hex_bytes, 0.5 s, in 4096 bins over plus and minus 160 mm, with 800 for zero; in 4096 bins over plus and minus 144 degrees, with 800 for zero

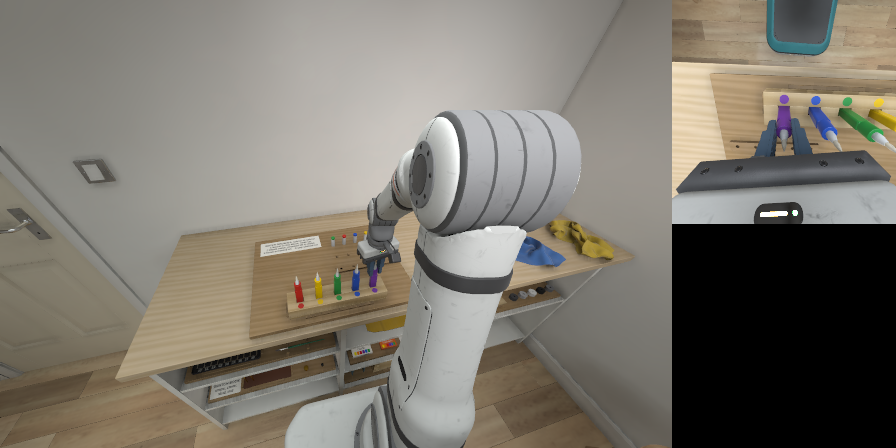R 121 545 463, 1 100 0, -94 1 -35, 20. Base. Camera 679, 0 62 79, 100 0 0

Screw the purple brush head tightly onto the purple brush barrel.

7FF8028028027FE55DAF2800800800
